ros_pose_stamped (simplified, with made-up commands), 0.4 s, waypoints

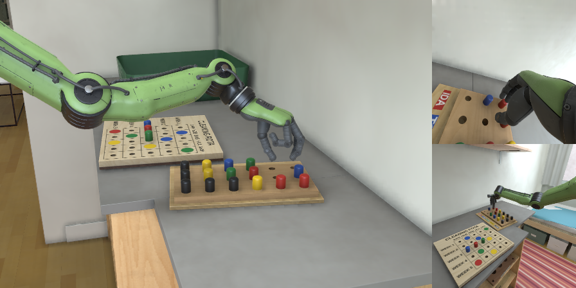R 540 -666 888, 8 -20 -98, 35 -91 22, 31, tips 15 24 125, 23 70 125, 6 70 126, -10 40 66. Base. Camera -363 -1194 1299, 73 58 -35, 62 -79 -1
pose: {position: {x: 0.5402, y: -0.6656, z: 0.8878}, orientation: {x: 0.977, y: 0.182, z: 0.019, w: 0.108}}
gripper: {position: 0.0314}
thumb: {thumb_x: 0.0151, thumb_y: 0.0238, thumb_z: 0.1247}
index: {index_x: 0.0235, index_y: 0.0701, index_z: 0.1253}
middle: {middle_x: 0.0063, middle_y: 0.0703, middle_z: 0.1256}
ring: {ring_x: -0.0099, ring_y: 0.0403, ring_z: 0.0661}
base: {forward: 0.0000, left: 0.0000, turn_left: 0.000}

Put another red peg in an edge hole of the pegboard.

pose: {position: {x: 0.5378, y: -0.7208, z: 0.8759}, orientation: {x: 0.974, y: 0.194, z: 0.021, w: 0.113}}
gripper: {position: 0.0319}
thumb: {thumb_x: 0.0152, thumb_y: 0.0238, thumb_z: 0.1247}
middle: {middle_x: 0.0063, middle_y: 0.0705, middle_z: 0.1256}
ring: {ring_x: -0.0099, ring_y: 0.0403, ring_z: 0.0662}
base: {forward: -0.0001, left: 0.0000, turn_left: 0.000}
